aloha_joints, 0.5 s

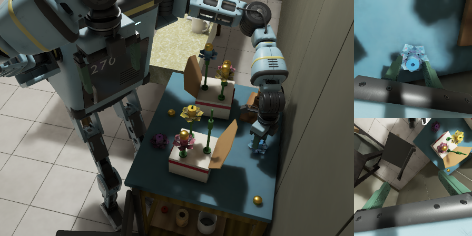R joints 143 33 -85 88 -56 115 -116, 395 -174 559, 0 0 -100, 0 100 0, 110. L joints 94 46 -109 82 87 -63 45, 510 325 37, 1 -1 -100, -12 99 -1, 47. Torso joints 492. Base. Camera 918 -437 1055, -51 44 -74, 64 77 1
[1.641, 0.799, -1.897, 1.423, 1.515, -1.102, 0.779, 0.43, 2.488, 0.574, -1.487, 1.533, -0.973, 2.006, -2.020, 1.00, 0.492, 0.000, 0.000, 0.000]

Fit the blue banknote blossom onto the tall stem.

[1.641, 0.799, -1.897, 1.423, 1.515, -1.103, 0.778, 0.22, 2.487, 0.574, -1.487, 1.533, -0.973, 2.006, -2.020, 1.00, 0.492, 0.000, 0.000, 0.000]
